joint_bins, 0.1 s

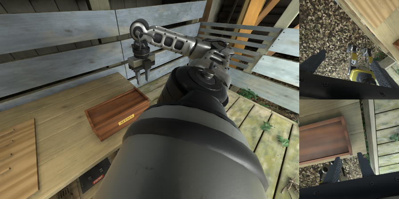R joints 105 110 -90 123 -87 105 44, 244 -467 217, -1 -1 -100, -51 -86 1, 40. L joints 155 42 -118 84 -46 115 -141, 361 259 506, 0 0 -100, 0 -100 0, 110. Torso joints 421. Base. Head -70 44. Camera 68 -77 498, 25 -67 -70, -94 -34 0

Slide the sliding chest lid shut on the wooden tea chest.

122 130 137 131 132 129 129 93 128 128 128 128 128 128 128 255 128 128 128 128 128 128
